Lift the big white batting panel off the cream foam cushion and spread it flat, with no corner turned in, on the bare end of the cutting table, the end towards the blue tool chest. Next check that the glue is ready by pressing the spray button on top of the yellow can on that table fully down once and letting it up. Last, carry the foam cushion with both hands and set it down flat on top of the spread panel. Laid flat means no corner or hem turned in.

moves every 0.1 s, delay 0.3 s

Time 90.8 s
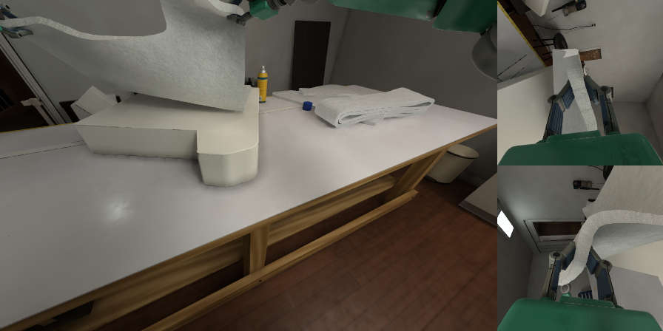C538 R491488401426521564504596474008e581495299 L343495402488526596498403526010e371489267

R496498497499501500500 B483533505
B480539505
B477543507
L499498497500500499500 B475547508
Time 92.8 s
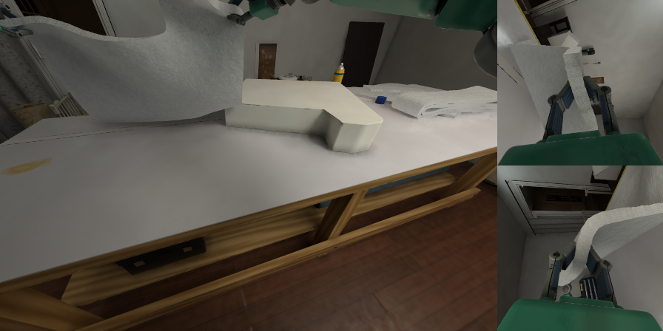C538 R491487401426521564504596473008e582495299 L344495402488526596497403526010e372489268

B482534506
B486528505
B489522503
B492515502
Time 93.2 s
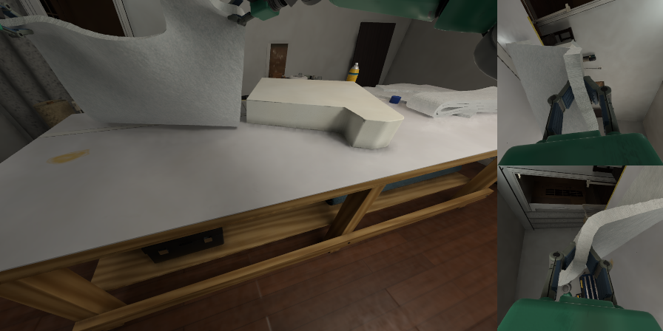C538 R492487401426521564504596474008e583495299 L344495402488526596497403526010e373488268

B495509502
hold
hold
hold
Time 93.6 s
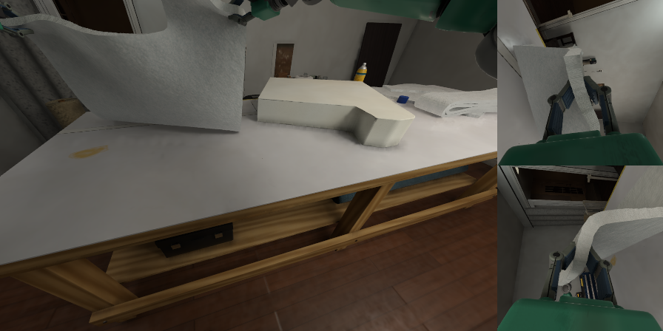C538 R492488401426521564504596473008e584495299 L344495402488526596497403526010e374488267

R501498498500500499500
hold
hold
hold
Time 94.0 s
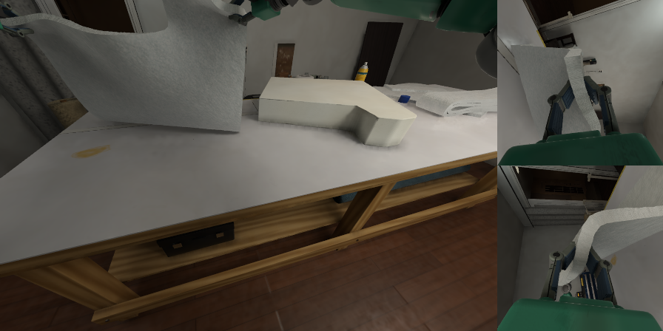C538 R492488401426520564504596473008e583495299 L344495402488526596498403526010e373488267

hold
hold
R502504493 L502503492
R502512487499499500500 L501510484499499499500
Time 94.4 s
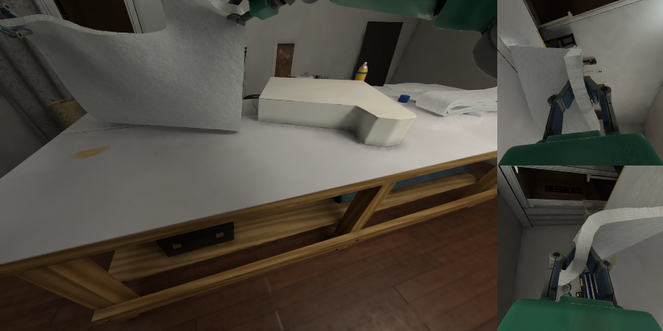C538 R491487401426521564504596473008e581495299 L343495402488526596497403526010e372489267

R503521479498498500500 L501518473498498499500
R504528473498498500500 L502525465496497499500
R505534469498498500500 L502531460496497499500
R505537467497498500500 L501534458495497499500
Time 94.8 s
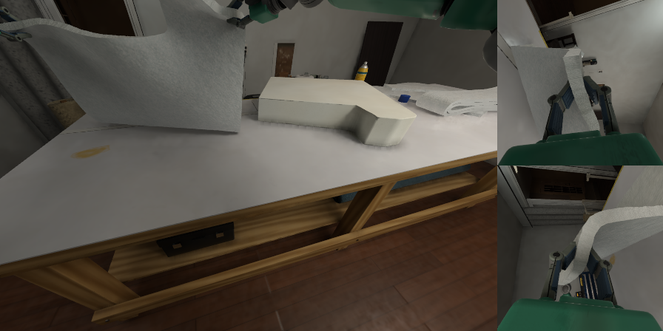C538 R491490399426521564504596473008e584494298 L343498399488526596497404526010e371487264

R504538468496498500500 L500536458495497498500
R503538468496497500500 L500535458495497498500
R503538468497497500500 L500535459495497499500
R504538469497498500500 L501535460495497499500
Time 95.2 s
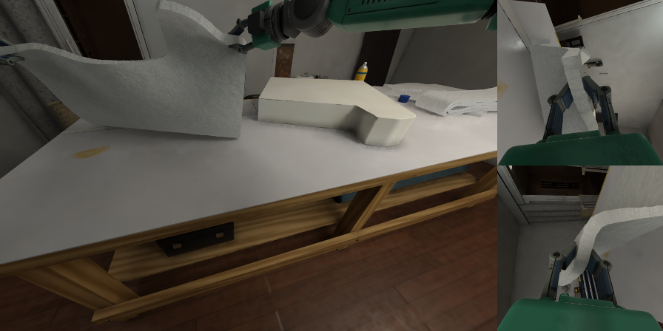C538 R492505387424523561504595470008e594489293 L343511383484531594495405530010e371478250

R506538470497498499500 L503536463495497499500e513488496
R508540473497497498500 L505537467496497499500e515489504
R511541476497497497500 L509538472496498499500
R513543478497497496500 L511539476496498499500
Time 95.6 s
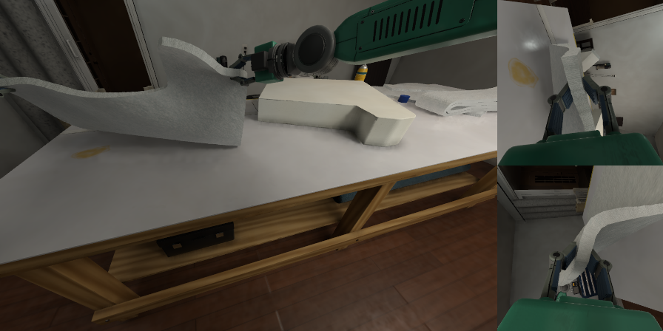C538 R493522374422525558505594466008e599486289 L342528366481536591492407536010e374473241

R514542479498496496500 L512539477497498499500
R514543479498496496500 L512539477497499499500
R514543480498496495500 L512539478497499499500
R512541480498497495500 L511538479497499499500e498508518
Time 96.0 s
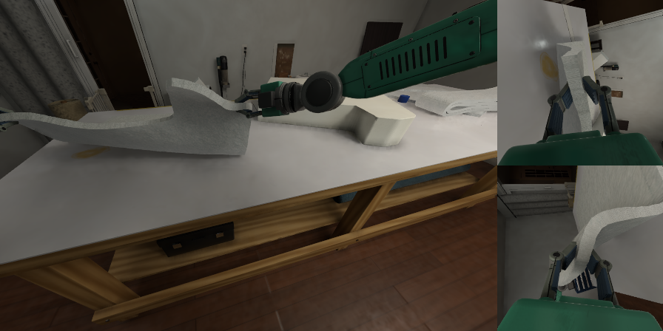C538 R497541364421530554510592463008e602487289 L345545353478541589490409540010e380469243

R510538484500496494500e503515508 L509535482e495511517
R509536488501495493500e502516509 L507532486498499499500e493513517
R508533491502495492500e498513509 L506529490e492514517
R506531494503496492500e494511509 L505526493498500500500e491514517
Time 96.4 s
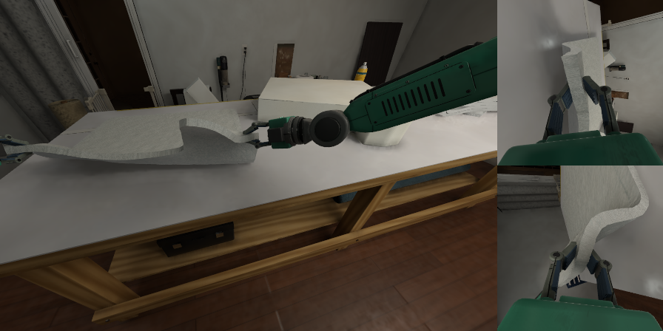C538 R503560355420536549517591461008e606492291 L350562344477544587488410543010e381470249

R505529495504496492500e492509509 L504524494
R504526496504496493500e491508508 L503522494499500499500
R503520496503496494500e492506507 L503516495499500499500
R503512497502497496500e494504505 L502510496
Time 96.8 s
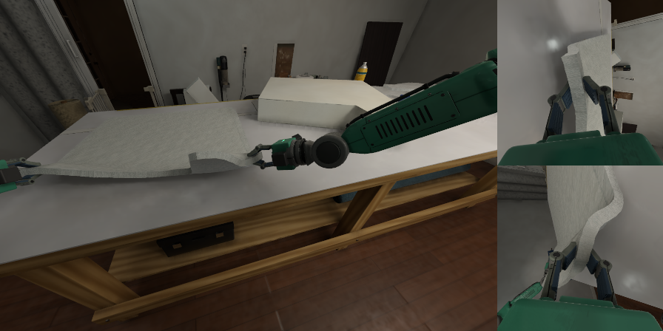C538 R506575351421542545529589465008e606498295 L352576340476546586488411544010e377475256

R502505498e496503503 L502503498499500500500
R501501498500500499500
hold
L501498499
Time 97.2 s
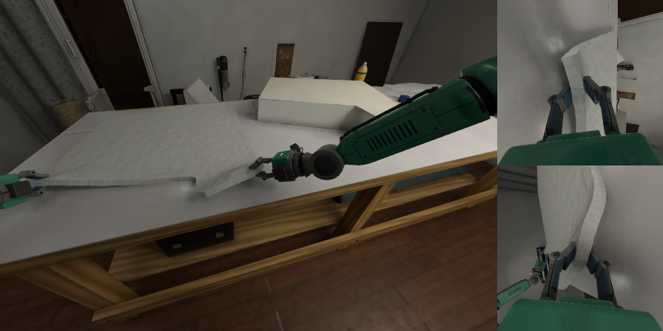C538 R507584350422547542537588471008e603500297 L353584338477547585488412545010e375480260

hold
hold
R502498500 L501498500
R502498501
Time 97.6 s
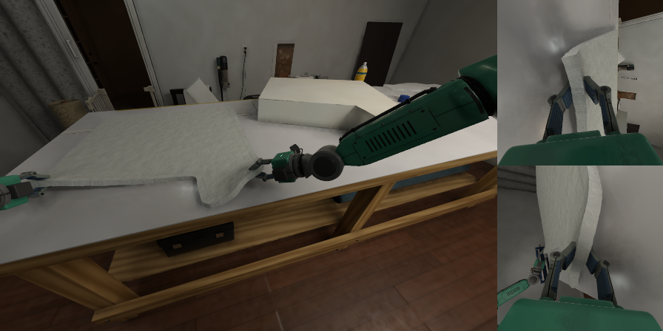C538 R507585350423547542538588471008e603500297 L353585338477547585488412545010e375480260

R501499500 L501499500
hold
hold
hold
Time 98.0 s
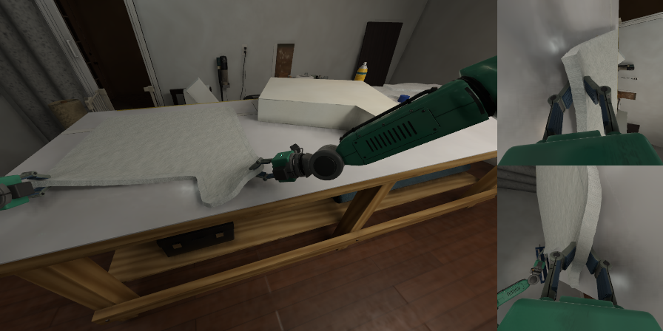C538 R507585350423547542538588471008e603500297 L353585338477547585488412545010e375480261

R501498499500500500528 L501497499500500500526
hold
hold
hold
R501499499
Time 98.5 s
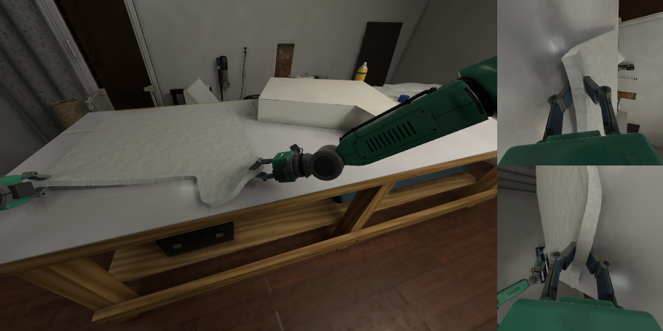C538 R507585350422547542537588471008e603501297 L353585338477547585488412545010e375481261

hold
hold
hold
R505498496 L502498495
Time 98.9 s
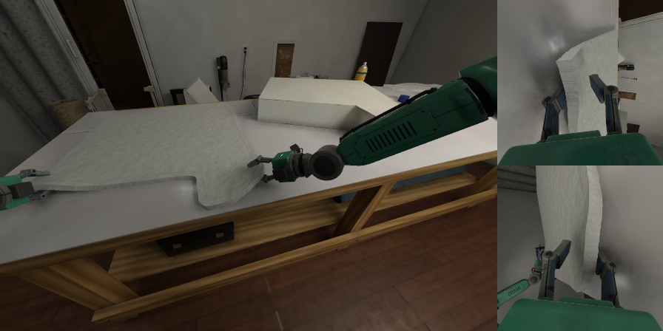C538 R507585350422547542537588471036e603501297 L353585338477547585488412545036e375480261

R511497493499501500500 L503497489499499499500
R519495489498503501500 L506495481498498498500
R525492487498504502500 L507492477497497498500
R525484487500504504500 L507482481498496497500
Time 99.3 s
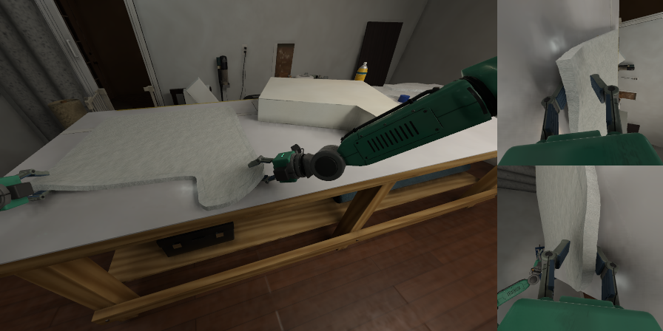C538 R508585349423547542538588471036e604500297 L353585337477547585487412546036e375480260

R522475489502505505500 L504471487500494496500e528476493
R517467491503507507500 L499461493501491495500e544471500
R515464495505507507500 L493456495501489495500e552472501
R514470499505507506500 L483460489500488496500e547478499
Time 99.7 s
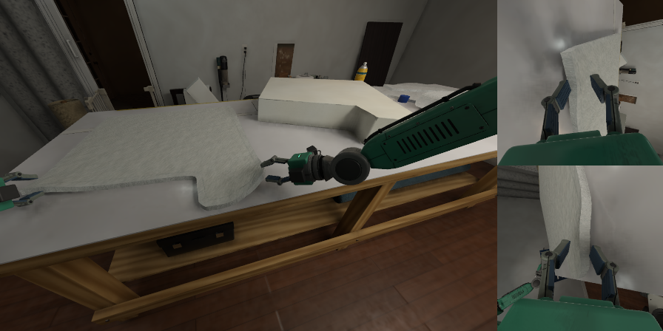C538 R518580345423545546532589467036e611496291 L355580329475551582481414547036e379474255

R513478502504507504500 L474468480499486496500e538485499
R514484505503507502500 L467474474499486496500e529490499
R517486508503507500500 L463477470499486498500e523493500
R522485511503508499500 L462477468499488499500e518496503
